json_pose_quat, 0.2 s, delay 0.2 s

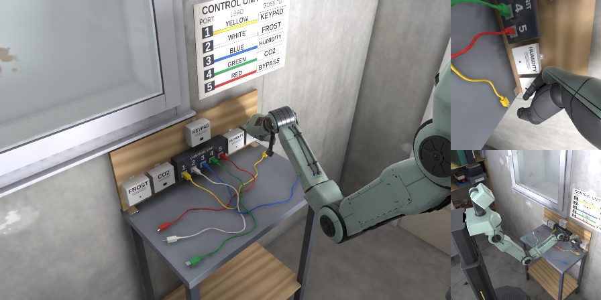R 773 17 77, 36 -52 -77, 82 57 0, 11, tips 19 35 149, 21 78 150, 8 52 89, -13 48 79. Base. Camera -260 513 834, 78 -25 -58, -32 -95 -1
{"arm": {"position": [0.773, 0.017, 0.077], "rotation": [0.298, 0.437, 0.834, -0.158], "gripper": 0.011, "thumb": [0.019, 0.035, 0.149], "index": [0.021, 0.078, 0.150], "middle": [0.008, 0.052, 0.089], "ring": [-0.013, 0.048, 0.079]}, "base": [0.000, 0.000, 0.000]}

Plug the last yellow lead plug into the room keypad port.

{"arm": {"position": [0.773, 0.017, 0.059], "rotation": [0.302, 0.437, 0.832, -0.160], "index": [0.021, 0.077, 0.150], "middle": [0.008, 0.053, 0.089]}}
